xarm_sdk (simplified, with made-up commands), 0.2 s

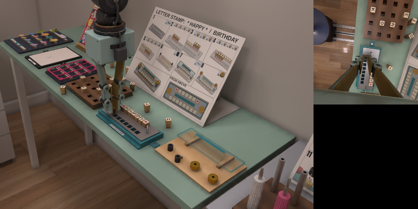R 778 -168 56, 0 0 -100, 100 -1 0, 16. Camera 269 -940 615, 57 64 -52, 76 -65 4
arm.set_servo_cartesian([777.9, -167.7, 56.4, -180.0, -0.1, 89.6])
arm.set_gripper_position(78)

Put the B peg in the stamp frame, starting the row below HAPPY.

arm.set_servo_cartesian([777.9, -167.9, 53.2, -180.1, -0.1, 89.6])
arm.set_gripper_position(57)
